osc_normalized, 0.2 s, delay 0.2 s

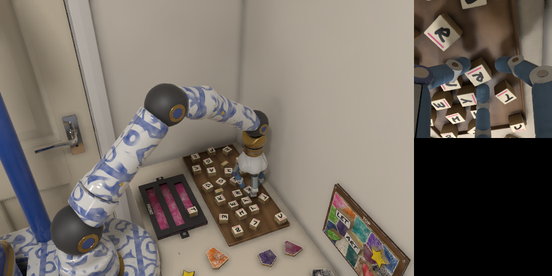R 555 212 33, 0 0 -100, 79 -62 0, 35, tips 0 -25 147, 22 13 147, -22 13 147. Camera 203 -620 934, 19 76 -62, 97 -25 -1

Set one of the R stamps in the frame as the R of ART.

[0.000, 0.000, 0.000, 0.000, 0.000, 0.000, 0.85, 0.000, 0.017, -0.012, -0.023, -0.014, -0.018, 0.028, -0.010, -0.017]
